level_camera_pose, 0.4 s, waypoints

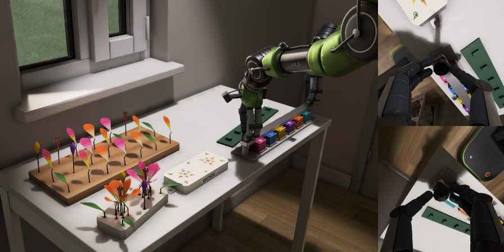R 442 529 1391, 0 100 0, 5 0 -100, 31, tips 0 -25 145, 12 24 147, -12 23 146. L 187 529 1095, 0 100 0, -21 0 98, 32, tips 0 25 145, 12 -24 146, -12 -24 146. Base. Camera 608, 2 43 90, 100 -4 0
R611632598500600500505500400031t500500500i500500500m500500500 L547632524500600500479500598032t500500500i500500500m500500500 B500500500

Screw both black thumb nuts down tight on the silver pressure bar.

R611632598500600500466500406008t500519493i500486496m500486496 L547632524500600500519500598021t500491498i500506499m500506499
